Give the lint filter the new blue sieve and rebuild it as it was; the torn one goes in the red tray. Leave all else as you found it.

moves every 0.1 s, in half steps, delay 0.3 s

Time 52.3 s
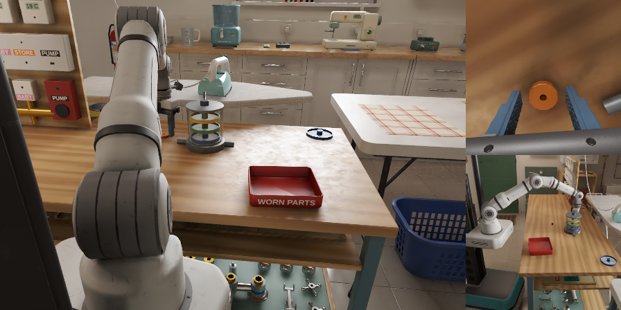C525 R442601509500600500588500453047e453511421

R534394482
R546402476
R561412470
R573422466
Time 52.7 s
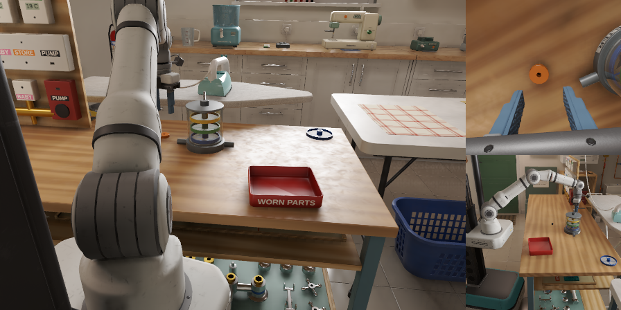C525 R444582508500600500588500453046e454505417

R582436459
R587450456
R592470456
R587488458
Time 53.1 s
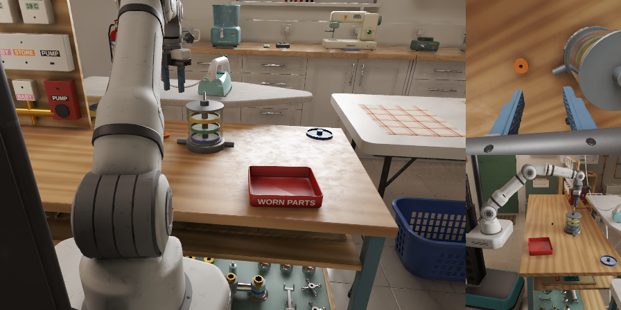C525 R455564503500600500588500453046e460495410

R565514468
R538530482
R513526495
R504510500
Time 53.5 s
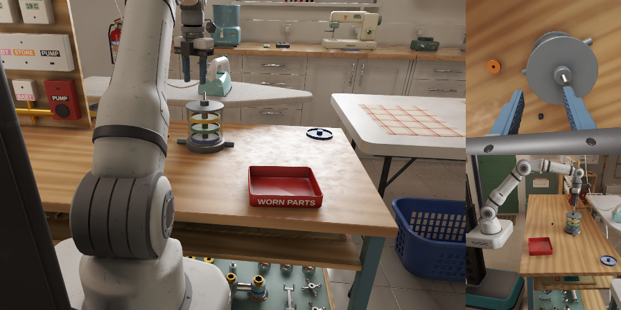C525 R473557494500600500588500453046e468487402

hold
R499500498
hold
R500514500
